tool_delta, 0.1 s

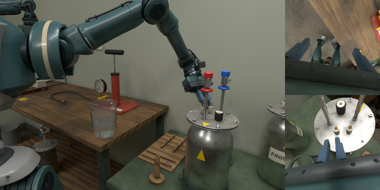R 248 244 677, 29 73 -62, -91 -1 -42, 15. L -549 56 982, 0 100 0, 99 0 11, 110. Base. Camera 1231, 0 29 96, 100 0 0

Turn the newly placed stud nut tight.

R502494504499500500499 L500500500 B500500500
